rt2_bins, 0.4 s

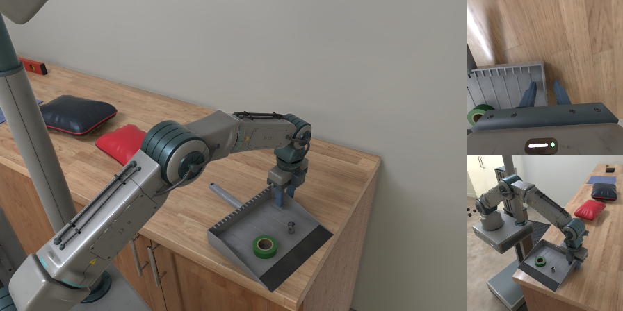R 30 670 27, -8 0 -100, -5 100 0, 35. Camera 583 42 765, -63 52 -58, 66 75 -4

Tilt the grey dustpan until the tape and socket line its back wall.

0 128 128 128 128 128 128 255
